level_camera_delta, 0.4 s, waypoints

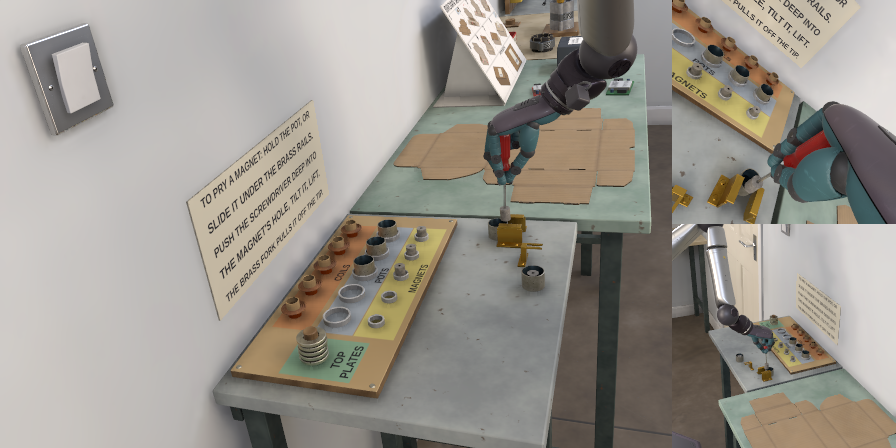R 210 449 996, -15 99 6, -92 -16 36, 0, tips 15 44 123, 23 53 126, 5 48 122, -10 43 56, -22 41 51. Base. Camera 554, -7 44 89, 99 15 0

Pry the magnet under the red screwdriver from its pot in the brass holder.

R499491501499500498500t502520491i497486494m500495497r500499500l501500500 B500500500
